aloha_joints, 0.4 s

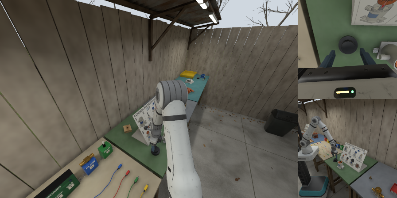R joints 5 33 123 0 24 -54, 496 -38 78, 0 0 -100, 76 -64 1, 72. Torso joints 589. Base. Camera 11 129 795, 84 -20 -51, -23 -97 0
[0.085, 0.582, 2.138, -0.006, 0.417, -0.950, 0.66, 0.589, 0.000, 0.000, 0.000]

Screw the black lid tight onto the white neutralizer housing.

[0.088, 0.665, 2.129, -0.007, 0.343, -0.952, 0.66, 0.589, 0.000, 0.000, 0.000]
